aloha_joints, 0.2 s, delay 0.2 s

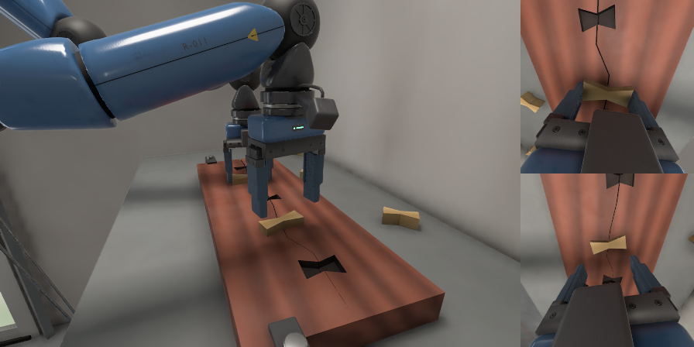R joints 4 21 85 0 -106 -97, 560 -249 62, 0 0 -100, 100 5 0, 80. L joints -24 39 47 0 -86 -85, 602 -13 16, 0 0 -100, -94 33 0, 81. Torso joints 755. Base. Camera 378 -546 228, 40 85 -34, 90 -44 -3
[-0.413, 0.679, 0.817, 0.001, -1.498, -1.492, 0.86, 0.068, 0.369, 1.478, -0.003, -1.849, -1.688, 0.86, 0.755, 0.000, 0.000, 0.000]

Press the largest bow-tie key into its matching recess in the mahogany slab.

[-0.412, 0.700, 0.746, 0.002, -1.449, -1.492, 0.76, 0.069, 0.376, 1.464, -0.003, -1.844, -1.688, 0.86, 0.755, 0.000, 0.000, 0.000]
